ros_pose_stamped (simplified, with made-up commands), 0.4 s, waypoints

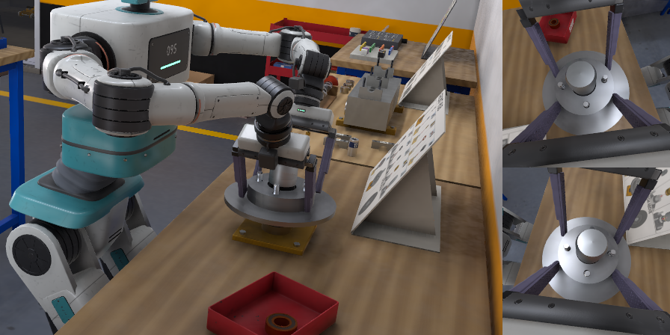R 432 -81 102, 0 43 -90, 100 0 0, 128. L 432 13 106, 0 -45 -89, -100 -1 0, 126. Base. Camera 733 -1310 625, -26 90 -35, 94 31 10
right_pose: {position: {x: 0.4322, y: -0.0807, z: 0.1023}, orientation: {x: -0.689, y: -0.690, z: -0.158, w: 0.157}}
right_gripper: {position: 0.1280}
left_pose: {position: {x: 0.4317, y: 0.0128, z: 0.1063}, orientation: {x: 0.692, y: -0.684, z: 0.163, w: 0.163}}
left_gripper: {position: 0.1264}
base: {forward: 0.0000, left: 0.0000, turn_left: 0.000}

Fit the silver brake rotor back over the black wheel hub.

right_pose: {position: {x: 0.4293, y: -0.1258, z: 0.1387}, orientation: {x: -0.682, y: -0.690, z: -0.171, w: 0.170}}
left_pose: {position: {x: 0.4278, y: 0.0587, z: 0.1383}, orientation: {x: 0.687, y: -0.685, z: 0.172, w: 0.171}}
left_gripper: {position: 0.1280}
base: {forward: 0.0002, left: 0.0000, turn_left: 0.000}
